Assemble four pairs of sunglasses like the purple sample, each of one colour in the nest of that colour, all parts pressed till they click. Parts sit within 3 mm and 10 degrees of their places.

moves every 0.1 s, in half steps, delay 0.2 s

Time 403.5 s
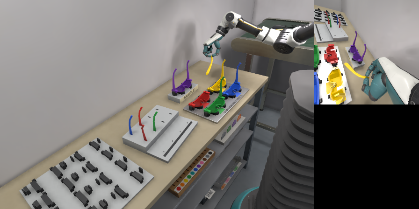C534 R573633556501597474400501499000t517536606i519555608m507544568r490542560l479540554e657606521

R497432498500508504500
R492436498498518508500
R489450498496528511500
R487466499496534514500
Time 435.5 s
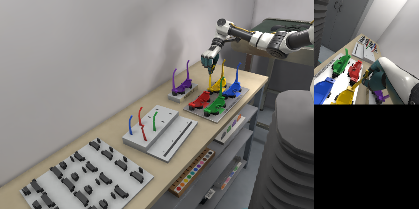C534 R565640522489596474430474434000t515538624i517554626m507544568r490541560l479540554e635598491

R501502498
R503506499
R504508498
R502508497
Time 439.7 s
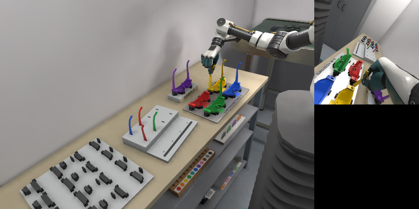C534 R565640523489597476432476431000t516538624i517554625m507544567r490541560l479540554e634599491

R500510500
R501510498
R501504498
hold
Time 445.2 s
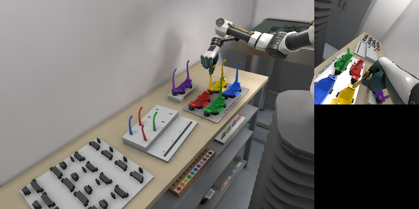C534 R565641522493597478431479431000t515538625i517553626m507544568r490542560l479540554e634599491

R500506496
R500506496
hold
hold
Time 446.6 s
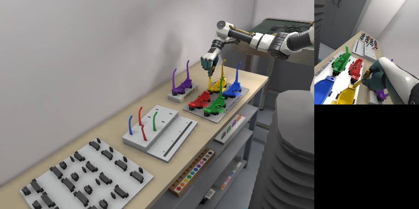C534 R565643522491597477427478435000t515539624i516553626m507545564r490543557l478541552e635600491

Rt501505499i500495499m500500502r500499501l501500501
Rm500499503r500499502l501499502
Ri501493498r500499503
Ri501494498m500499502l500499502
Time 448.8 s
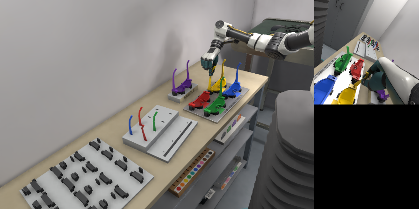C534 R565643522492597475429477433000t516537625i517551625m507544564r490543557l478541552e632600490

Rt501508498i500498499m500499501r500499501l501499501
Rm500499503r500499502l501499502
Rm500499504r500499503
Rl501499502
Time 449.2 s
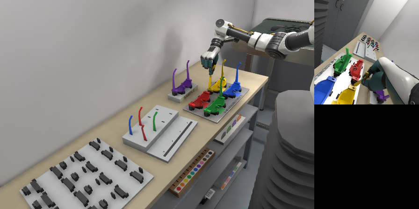C534 R565641522492597475429477433000t516537625i517551625m507545563r490543557l478542551e633599491

hold
hold
R500492496506498494500
R499490495512496488500
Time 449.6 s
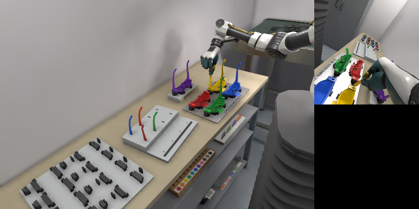C534 R565641522492597475429477433000t516537625i517551625m507544567r490542560l479540554e633599491

R497492493511496490500
hold
hold
hold
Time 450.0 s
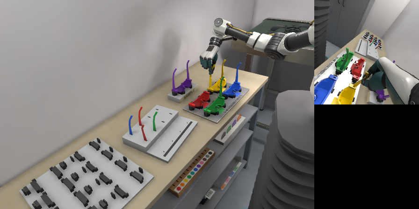C534 R565640522499598481430486430000t516537625i517551625m507544567r490542560l479540554e632600490

hold
hold
hold
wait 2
R502498497
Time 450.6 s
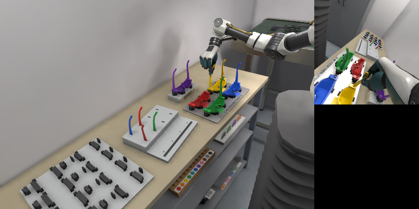C534 R565640522499598481430486430000t516537625i517551625m507544567r490542560l479540554e632600490

hold
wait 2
R500502496
R500506493
R500508493
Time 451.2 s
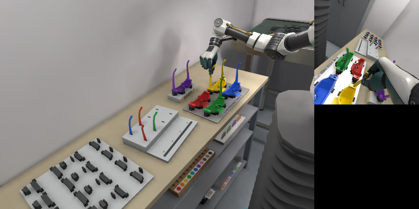C534 R565641522499598481430486430000t516537625i517551625m507544567r490542560l479540554e632600490

R500508496
R501506498
hold
Rt501509497m500500501
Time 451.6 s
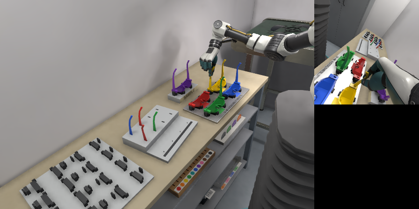C534 R564643521499598481430486430000t516537625i517551625m507544567r490542560l479540554e631601490

Rt501510497i501497499
Rt501511497i501496499m500500499r500500499
Rt501511496i501495498m500500498r500500498l500501499
Rt501512496i501493497m500500497r500501498l500501498
Rr500501498
R500498496t501509497i501490497m500501498r500501498l500501498
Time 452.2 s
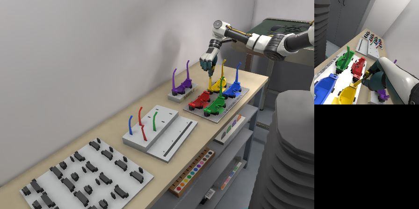C534 R565643522499598481430486430000t516539625i517553626m507544566r490542559l479540554e631601490

R500488496m500501498
R502480497
R502484497t501508498i501491497
Rt501505498i501494498m500500501r500500501l501499501
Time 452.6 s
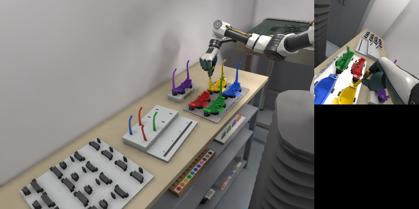C534 R564642521499598481430486430000t515540624i516554626m507545564r490543557l478542551e631601490

Ri501495498m500499503r500499502l501499502
Rm500499504r500499503l501499503
hold
hold
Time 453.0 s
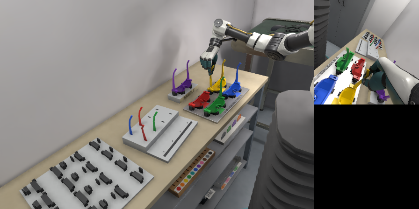C534 R565641521499598481430486430000t515539624i516554626m507545564r490543557l478541552e632600490

hold
R504496500494502506500
R507496504490502513500
R509496505488502516500
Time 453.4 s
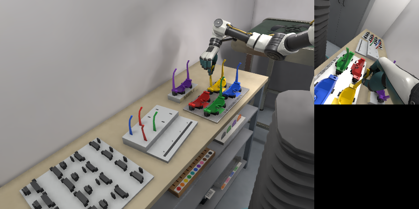C534 R565641521499598481430486430000t516539624i516554626m507544567r490542560l479541554e632600490

R508498502489502514500
R505498499493502508500
R502496497
hold
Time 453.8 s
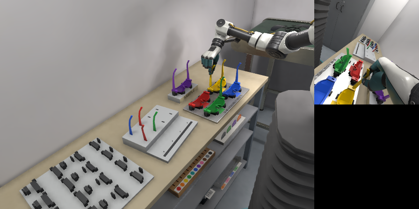C534 R566641523489596473431473433000t516539624i516554626m507544567r490542560l479541554e634599491

hold
hold
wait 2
R498502496500498500500
R495506497499496502500
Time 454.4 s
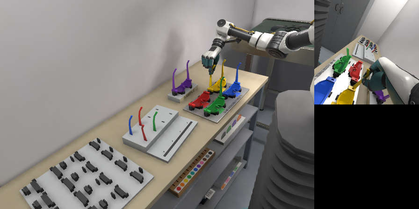C534 R566641523488595472431472434000t516539624i516554626m507544567r490542560l479541554e634598491

R498510496
R499510497
R500506496
hold
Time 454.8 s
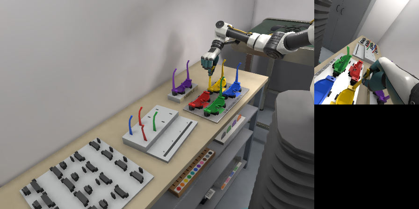C534 R565643523488595471432471433000t516539624i516554626m507544567r490542560l479541554e631599491

hold
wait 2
R502496497t500502499i500497499
Rt500501500i500499500
Rt500498500i500502500
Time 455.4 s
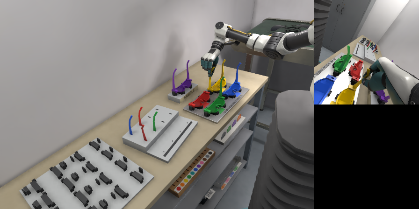C534 R565644523488595471432471433000t516539624i516554626m507544567r490542560l479541554e630599491

Rt500496500i500504500
Rt500489500i499512499m500500502r500499502l500499501
Rt500488500i499513499m500499503r500498503l500499503
Rt500493500i499509499m500498504r500498503l501498503
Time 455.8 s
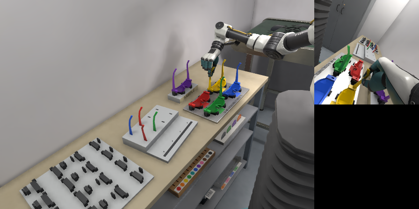C534 R565644523488595471432471433000t515537624i516556626m507544567r490542560l479541554e631599491

Rm500499504r500499503l501499503
Ri499500500l500500502
Ri500499500r500500502
R505488496m499501502r500500502l500500501
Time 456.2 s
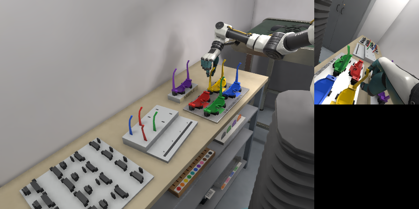C534 R565644523488595471432471433013t515527624i515568625m507543572r490540564l479539558e631599491

R509472496l500500501
R514460497
R515458498
R512468495
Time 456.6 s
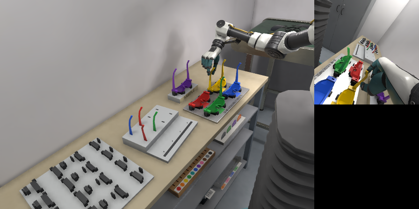C534 R566641523488595471432471433013t515527624i515567625m506543574r490540566l478539559e633599491

hold
R502494497500498500500
hold
R499496497
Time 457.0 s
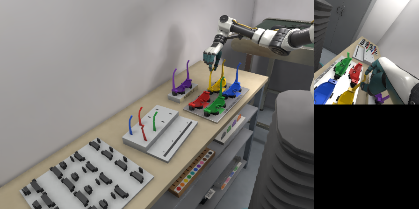C534 R568636522488595471432471433013t515527624i515567625m506543574r490540566l478539559e637596493

hold
hold
hold
R515496486508502495500
R529498475513502489500
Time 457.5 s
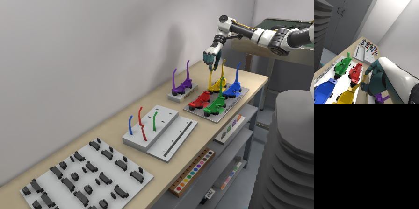C534 R568636523488595471433471432013t515527624i515567625m506543574r490540566l478539559e636596493

R532500482511500490500
R528504496
R516512500501500498500
R504516500
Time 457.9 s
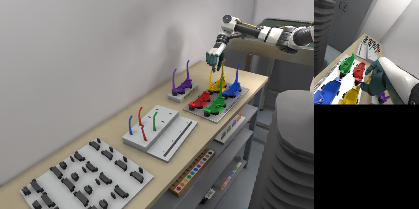C534 R572636520493597478431479431013t515527624i515567625m506543574r490540566l478539559e646594493

R499518497
R499516497
R501522498
R501528498
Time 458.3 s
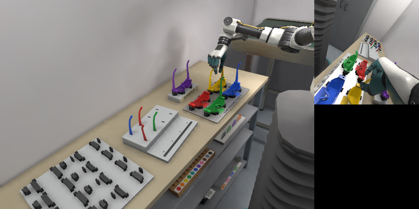C534 R574639521494597478431480431013t515527624i515567625m506543573r490540566l478539559e647595493

R500528500
R500528500m501501504
hold
hold
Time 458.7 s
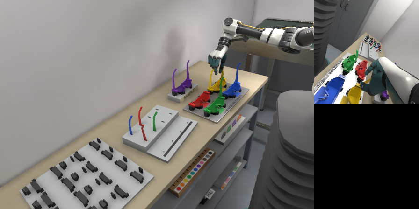C534 R575640521492597479431479431013t515527624i515567625m506544570r490540566l478539559e646595493

R498508496m500500506
R498490496
R496466495m499499506
R495444492
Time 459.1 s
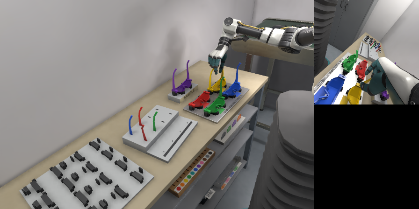C534 R575640521492597478431479431014t515527624i515567625m507545573r490540566l478539559e646595493

R484438488503498499500m500499499
R466444482505496503500
R435452473509496508500
R408456464512496512500m500500499
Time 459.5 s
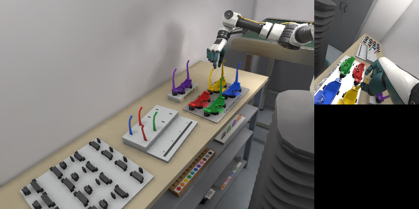C534 R572630520493598479431480430013t515527624i515567625m506543576r490540566l478539559e647591495

R391464452510496515500
R388474443508498514500
R391484433505500512500
R397492427501502510500
